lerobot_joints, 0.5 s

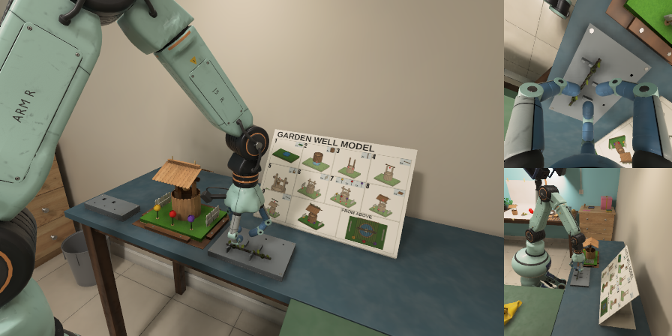R joints 31 14 118 8 39 -35, 333 -214 59, -1 0 -100, 100 -5 -1, 26, tips 0 -21 133, 18 10 133, -18 11 133. Torso joints 184. Base. Camera -148 -398 454, 87 31 -37, 35 -94 4
{"j1.pos": 31.4, "j2.pos": 14.3, "j3.pos": 118.0, "j4.pos": 8.4, "j5.pos": 39.1, "j6.pos": -34.9, "grip.pos": 19, "thumb_x.pos": 0.0, "thumb_y.pos": -21.2, "thumb_z.pos": 132.7, "index_x.pos": 18.4, "index_y.pos": 10.5, "index_z.pos": 132.7, "middle_x.pos": -18.3, "middle_y.pos": 10.8, "middle_z.pos": 132.7, "t1.pos": 183.8, "forward.pos": 0.0, "left.pos": 0.0, "turn_left.pos": 0.0}

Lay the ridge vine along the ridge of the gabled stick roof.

{"j1.pos": 31.0, "j2.pos": 17.9, "j3.pos": 119.3, "j4.pos": 9.6, "j5.pos": 33.7, "j6.pos": -35.1, "grip.pos": 19, "thumb_x.pos": 0.0, "thumb_y.pos": -21.2, "thumb_z.pos": 132.7, "index_x.pos": 19.3, "index_y.pos": 10.5, "index_z.pos": 132.7, "middle_x.pos": -18.5, "middle_y.pos": 11.4, "middle_z.pos": 132.4, "t1.pos": 183.8, "forward.pos": 0.2, "left.pos": 0.0, "turn_left.pos": 0.0}
